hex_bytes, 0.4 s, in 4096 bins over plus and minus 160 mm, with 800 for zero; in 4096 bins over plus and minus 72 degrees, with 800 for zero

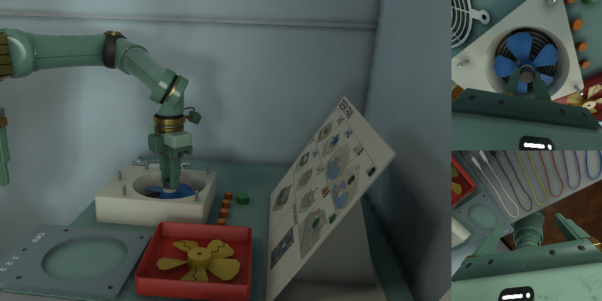R -293 191 402, 0 100 0, -37 0 -93, 110. L -116 357 853, 0 100 0, 64 0 -76, 26. Base. Camera 1205, 1 31 95, 100 -3 0

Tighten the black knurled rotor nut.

8008008008008008000007EC8028037FD802DA2FF3800800800
